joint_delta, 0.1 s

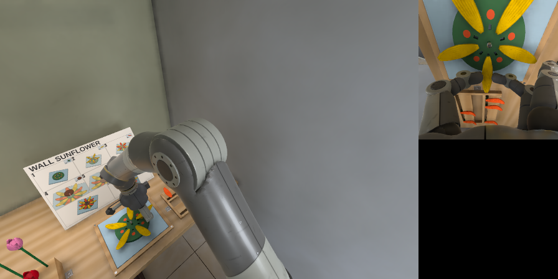R joints -38 32 9 100 -29 56 2, 479 373 49, 7 -6 -100, 80 60 2, 16, tips 0 -23 158, 30 117 164, 0 17 160, -30 118 163. Torso joints 687. Base. Camera 27 146 751, 80 -10 -60, -13 -99 0

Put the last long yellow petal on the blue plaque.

R500500500500500500499485t500502499i500504497m500497499r500502498 B500500500
